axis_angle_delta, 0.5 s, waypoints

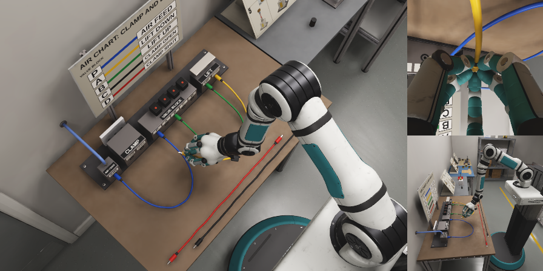R 588 39 939, 60 40 -69, 14 80 59, 8, tips 0 -15 146, 15 -2 146, 6 9 145, -7 9 145, -11 -4 144. Base. Camera 240 367 2264, 25 -28 -93, -75 -66 0

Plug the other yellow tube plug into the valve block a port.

position: 4.9 -2.7 -0.9; rotation: -0.05 0.07 -1.00 20.2; gripper: 0.0; thumb: 0.0 0.4 -0.2; index: -0.8 0.0 -0.4; middle: -0.2 -0.2 -0.2; ring: 0.3 -0.3 -0.2; little: 0.2 0.2 -0.1
base: 0.0 0.0 0.0
